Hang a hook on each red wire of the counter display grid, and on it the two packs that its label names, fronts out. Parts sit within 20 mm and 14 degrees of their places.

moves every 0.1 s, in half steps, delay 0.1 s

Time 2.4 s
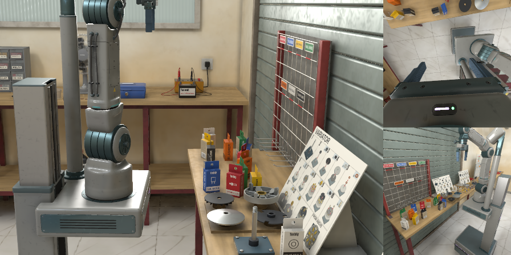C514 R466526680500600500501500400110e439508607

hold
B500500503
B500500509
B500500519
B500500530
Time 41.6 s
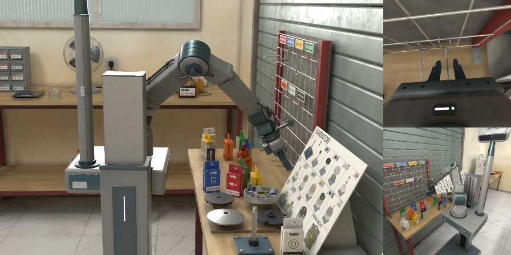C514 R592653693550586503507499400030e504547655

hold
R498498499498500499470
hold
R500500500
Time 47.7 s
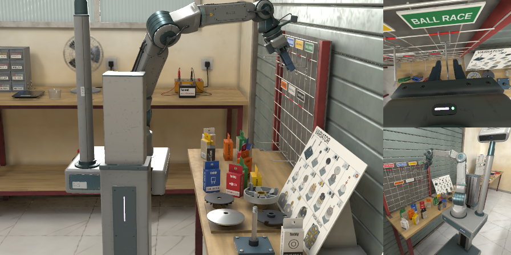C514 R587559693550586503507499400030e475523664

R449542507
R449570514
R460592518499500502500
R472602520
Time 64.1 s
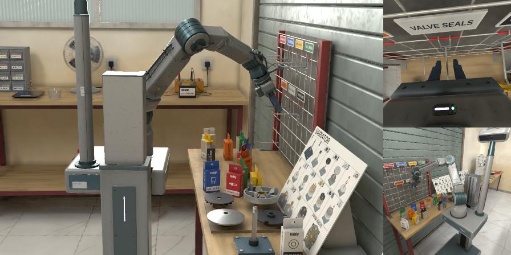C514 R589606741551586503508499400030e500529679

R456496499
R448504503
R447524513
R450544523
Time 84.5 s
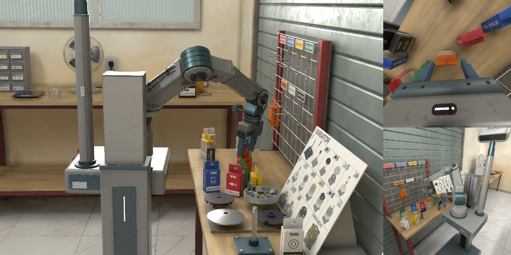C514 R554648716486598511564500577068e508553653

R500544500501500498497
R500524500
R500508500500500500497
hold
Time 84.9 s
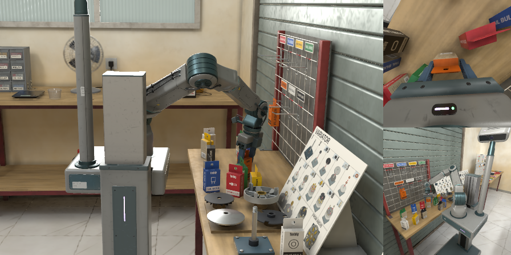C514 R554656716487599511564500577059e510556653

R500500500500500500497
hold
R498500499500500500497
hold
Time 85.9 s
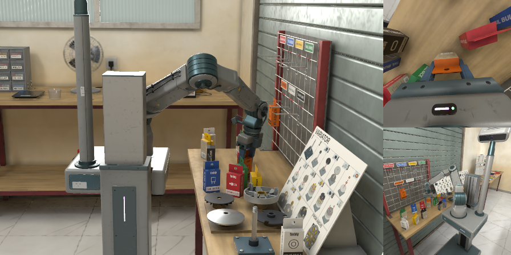C514 R554656716486598511564500577053e509555653

R501424509500516500500e470452513
R504408518500528500500
R507408528500542500500
R507420534500554500500
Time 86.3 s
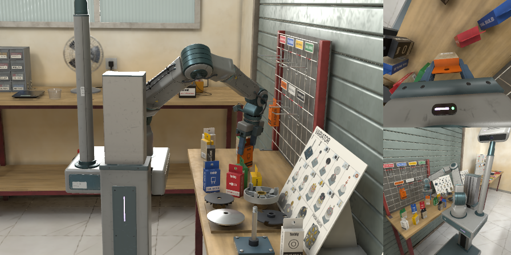C514 R555639719489599513575500566053e503544657

R508434539500560500500
R508444543500560500500
R509452546500560500500
R509458548500562500500
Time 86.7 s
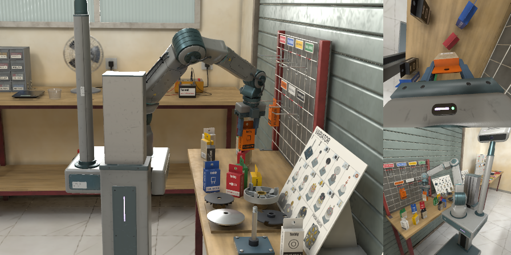C514 R557625727495599516596500528053e497533666

R508466549502562501500
R508470549502562501500
R508474549500562500500
R507476551500562500500
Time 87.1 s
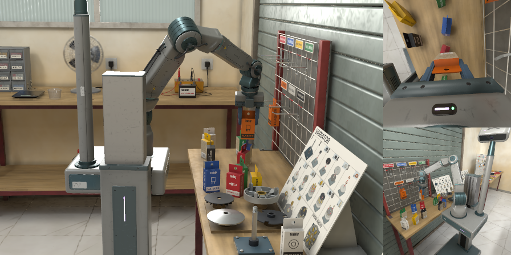C514 R558618737503598517599500483053e494526678

R507478553501562498500
R509482554500562500500
R509484554500562500500e491480567
R509486554500562500500
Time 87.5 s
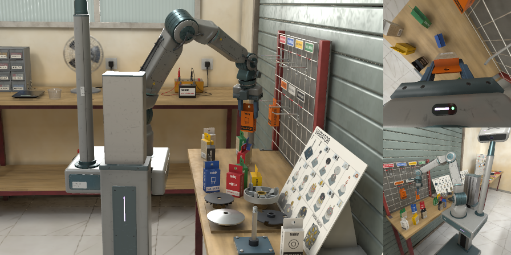C514 R560614749510598514581500441053e492521691

R506486555500562500500
R506488555500562500500
R508490556501562498500e522510533
R508490556501560498500e534518525
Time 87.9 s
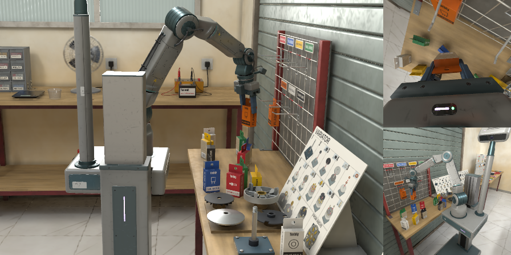C514 R562611760516598508547499412053e493520702

R514494550500552500500e541524523
R521498543500544500500e539524527
R526502528500530500500e539526516
R528504516502516501500e537526502
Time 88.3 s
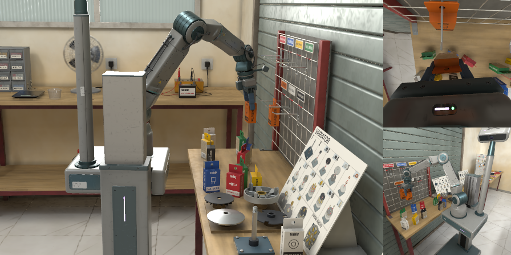C514 R565610771518598501513499401053e502525706

R521502507503506499500e526518499
R509500503501502498500
hold
R498500499500500500500
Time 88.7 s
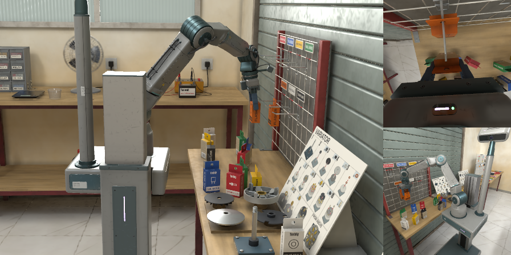C514 R569611772518598501508499400053e505528706

hold
hold
R500500500
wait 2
R506500502
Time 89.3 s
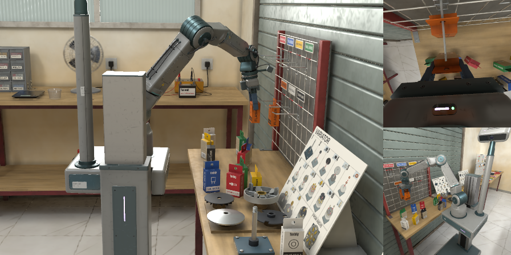C514 R569611772518598501508499400053e505528706

R512502502500502500500
R518506502
R523508502
R527508501
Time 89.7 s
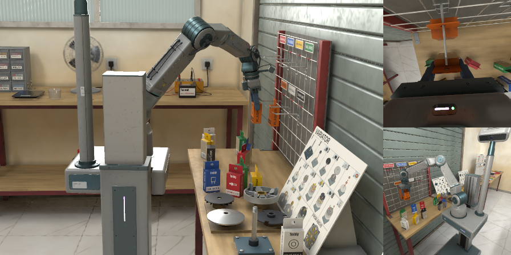C514 R572612772518598501507499400053e508530707

R529510502
R531510502
R531508502
R521506501
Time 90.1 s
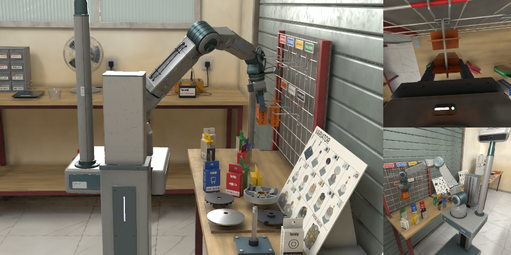C514 R578614773518598501507499400053e512534708

hold
hold
hold
hold
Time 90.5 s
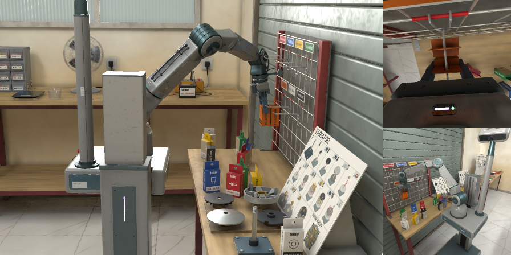C514 R580614773518598501507499400053e513535708

R500498500500500500533
hold
hold
hold
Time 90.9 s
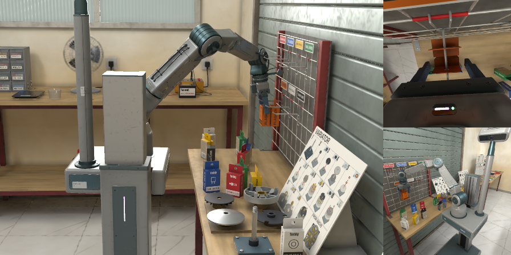C514 R580614773518598501507499400086e513535708

hold
hold
R485498499
R469496498
R448494497
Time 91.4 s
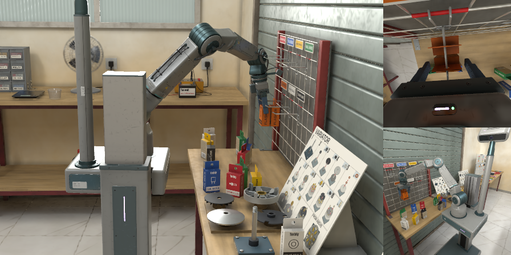C514 R577614773518598501507499400086e511533707

R436492490500498500500
R439490474494486500500
R450488455488472498500
R449488435484460498500e441460469
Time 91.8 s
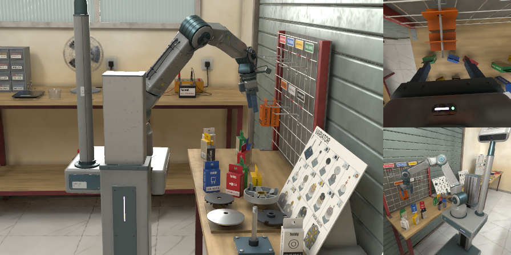C514 R565612768519598499517495402086e502526703

R441490420479454499500e426456468
R432494415478454501500
R432502415478458503500
R439506421478464503500
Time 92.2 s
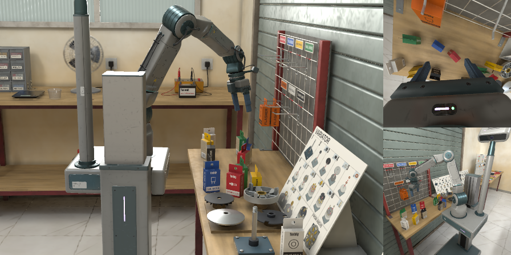C514 R551611750521597491548481414086e485517697

R444508430480470503500
R457506449486478504500
R470506464490486503500
R485504482495492502500
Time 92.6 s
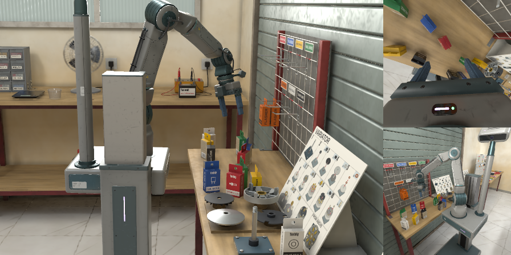C514 R542612738522596484562473426086e473512697

hold
R500498500
hold
hold
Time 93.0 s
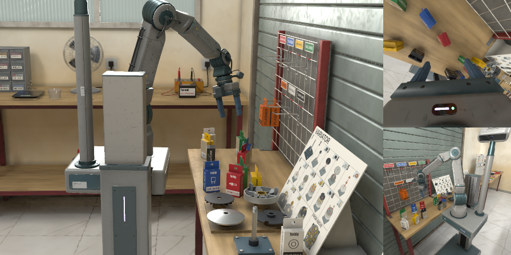C514 R541612738521596483563473427086e472512697

hold
R501500498
R499498496
R500496494
R501496492
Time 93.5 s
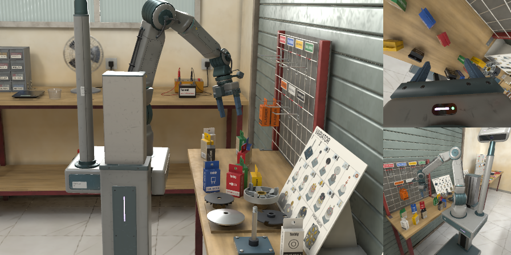C514 R541612737521596483563473427086e471512697

R501496492501498503500
R500494489
R498492487501498503500
R498492487
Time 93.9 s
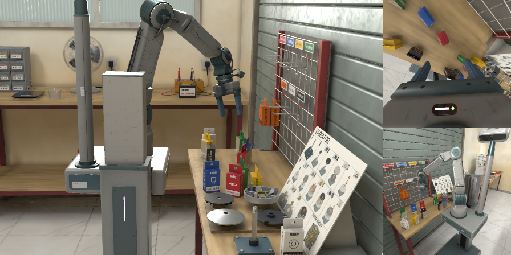C514 R541611735520597484565475428086e469511696

R499494485501498503500
R500492483503498503500
R498490480
R498490482501498503500
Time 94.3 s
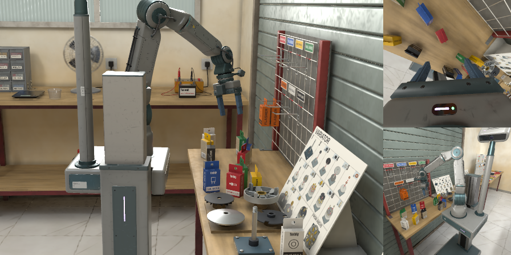C514 R541609731518597486566477428086e466510696

R497492480501496503500e482496502
R499492478503496503500e479496505
R497492478503496503500e480496508
R497492478501496503500e483498507
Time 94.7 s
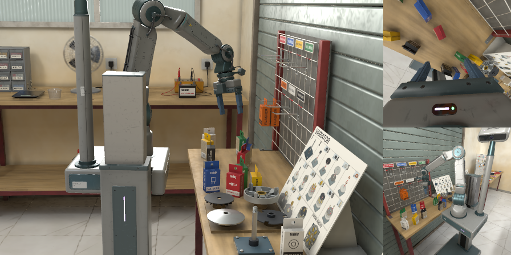C514 R540607727517598488568480430086e462510697

R498494476501496503500e483498507
R497494478502496505500e484498509
R497494478502496505500e485498514
R498496476503494503500e485496514
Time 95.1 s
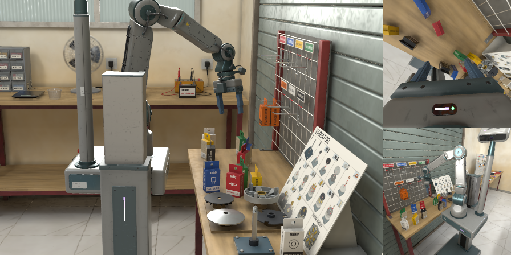C514 R540606722514598490571483432086e458509699

R496498475503494503500e486496514
R496500475503494503500e490498518
R498502476502494505500e491500518
R500502477502496505500e495500520
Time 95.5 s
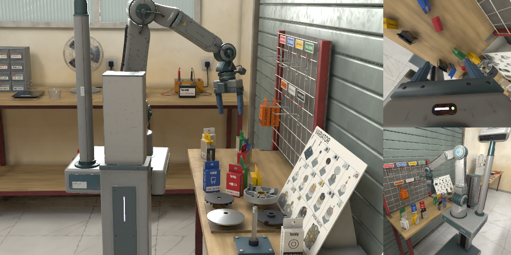C514 R539606717512599493575486435086e456509702

R500504477503494503500e498498518
R500506475505494504500e500498519
R499508474505494504500
R500510477505494504500
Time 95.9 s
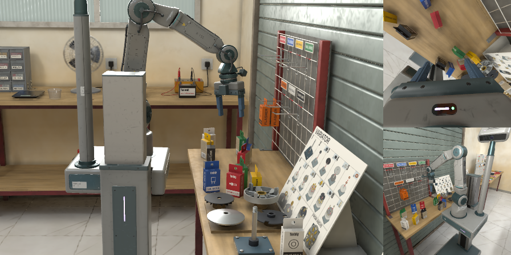C514 R539607712509600497578491438086e456509705

R500512475505494504500
R502514475507494505500e516502520
R502516475507494505500e519502513
R502518471507494505500e521502507
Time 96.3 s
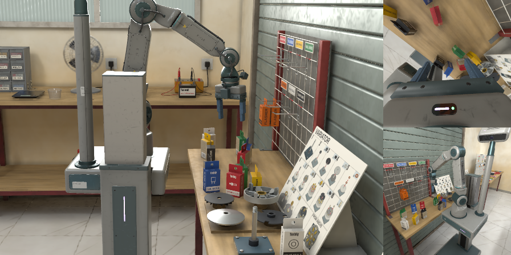C514 R539610707506600501581496441086e458509709

R502518471509494503500e521504505
R503518473510496501500e522504504
R503520473510496501500e523504500
R504520472510496501500e525504496
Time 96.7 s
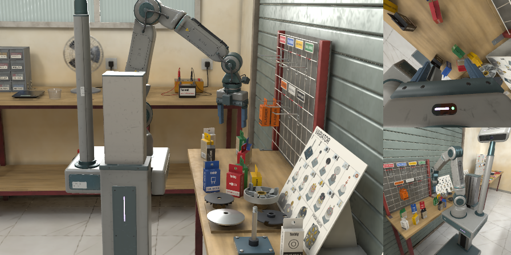C514 R540614701504600508583501444086e463510710

R504520472511496500500e525504494
R503520473511496500500e524504492
R501520473511496500500e524504487
R504520472511496498500e522506485
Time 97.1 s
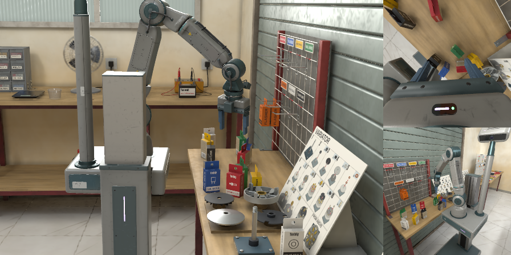C514 R540618695503599516585506447086e469511708

R504520472512498496500e521506482
R503518473510498495500e520504479
R503516473510498495500e519504477
R503516473511498493500e519506477
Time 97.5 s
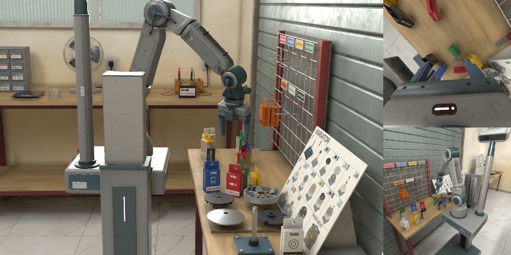C514 R541622690506597524586508449086e473512704

R503516473511500493500e515506476
R500514475511500493500e514506473
R502512475511500493500e512506472
R502512475509500493500e509506474
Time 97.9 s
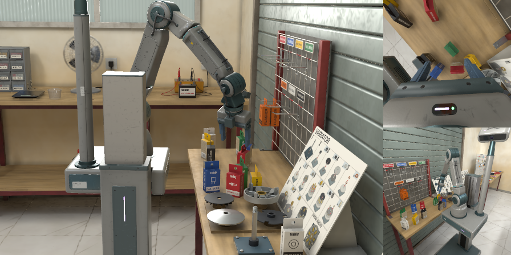C514 R541625684511594532586507450086e476513698

R502510477507500492500e507506473
R501510479507500492500e505504474
R501508479507500492500e504504476
R503506480507502492500e502506475
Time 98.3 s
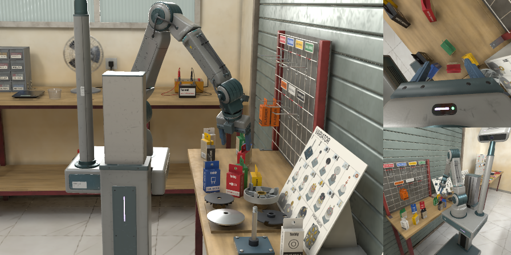C514 R542628679516591537587505450086e478514693

R502504482507502492500e502504477
R502504484505500493500e501504479
R501504485505500493500e500504481
R500504487504502495500e498504482
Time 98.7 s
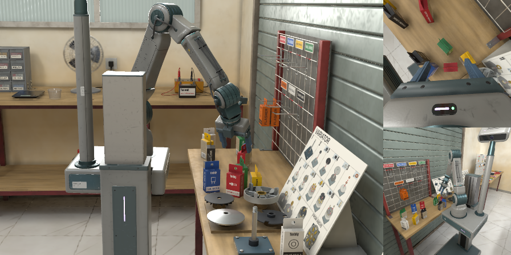C514 R542629676521589541587502450086e478515688

R500502487504502495500
R501502490502500494500
R501502492501500496500
R500502494501500498500
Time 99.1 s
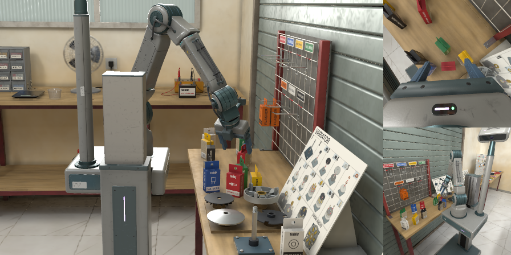C514 R542629674524587543586500450086e478516686

hold
R501500498501500498500
hold
hold
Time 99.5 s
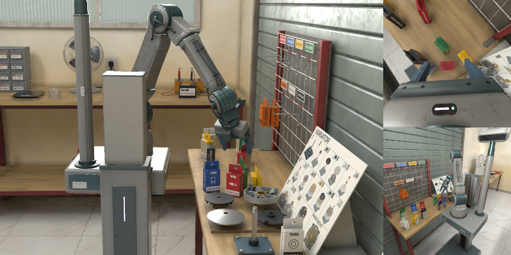C514 R542629673525587543586500449086e478516685

hold
R498518499500502500497
R498538499
R499548497503502499497
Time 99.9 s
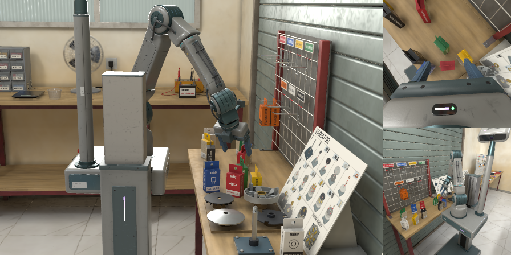C514 R542633673526587543586500449083e480517684

R499548497
R499548497501500498497e522518467
R498550499
R500556500500500500497
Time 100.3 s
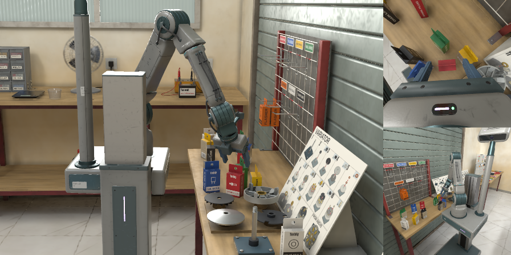C514 R542643672527586544586499449077e485521677

R499558502
R501550503500502500497
R500536500
R500518500498500499497
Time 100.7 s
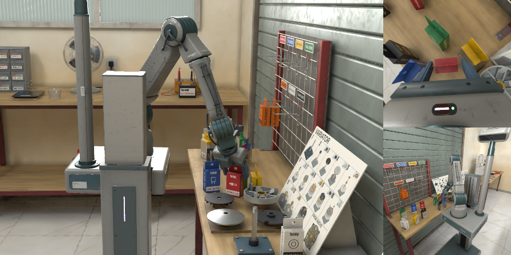C514 R542654673527586544585500448071e491526672

R500506500
R500500500500500500497
hold
R500500500500500500497
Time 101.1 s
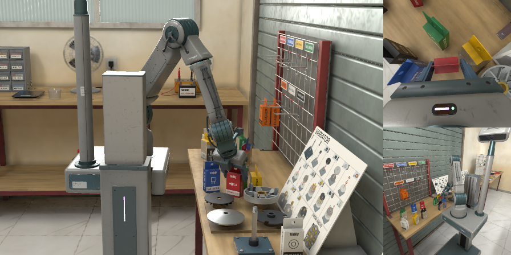C514 R542655673527586544585500448065e492527671

hold
R500498500500500500497
hold
R500500500500500500497
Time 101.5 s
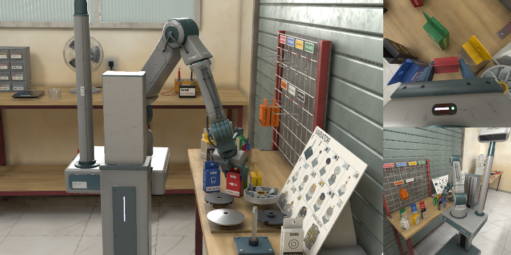C514 R542654673527586544585500448059e492527671

hold
R500500500500500500497
hold
R500500500500500500497
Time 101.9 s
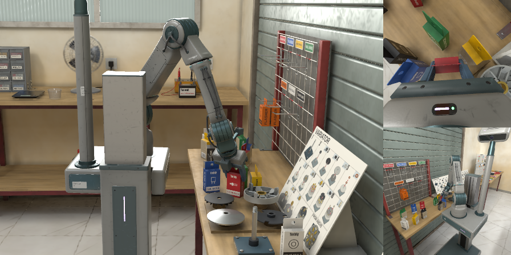C514 R542655673527586544585500448053e492527671

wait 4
R499478502
R499452504
R498426512500504500500
R496410522500508500500
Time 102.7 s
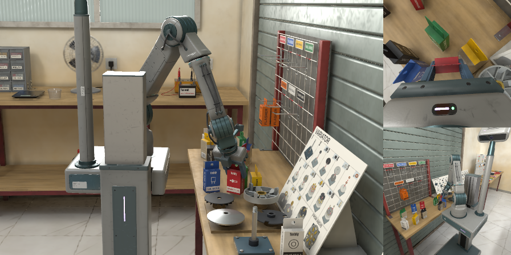C514 R542648673527586543585500448053e486522677

R496404541500512500500
R493410557500518500500
R494420572500522500500
R497426582502524501500
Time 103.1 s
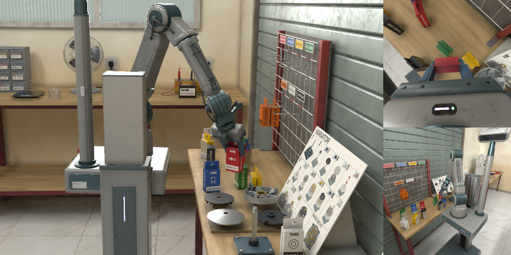C514 R541629683532586540579499439053e470512693

R503432588502524501500
R508436587500522500500
R513438589500522500500
R516440593502522501500
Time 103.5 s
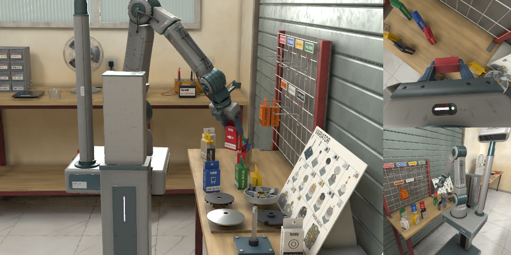C514 R542615701538586534568499426053e453508705

R519442591502520501500
R521442590500520500500
R523442593500520500500
R523442593502520501500e479502524
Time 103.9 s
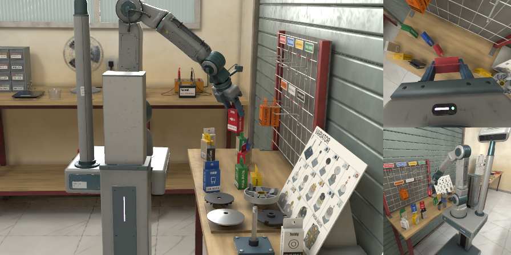C514 R546602720543586527556499417053e444508709

R523444593502522501500
R523446591502522501500
R524444593502520501500
R525444591502520501500
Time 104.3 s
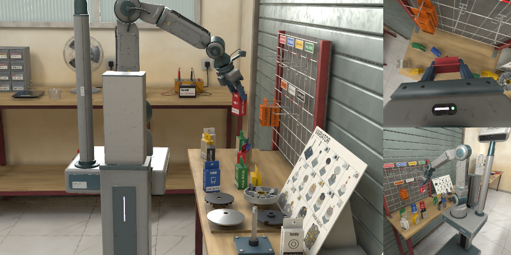C514 R551590740546586521543499410053e443508713

R525446591502520501500
R523446591502520501500
R525446591500520500500
R525444591501520498500
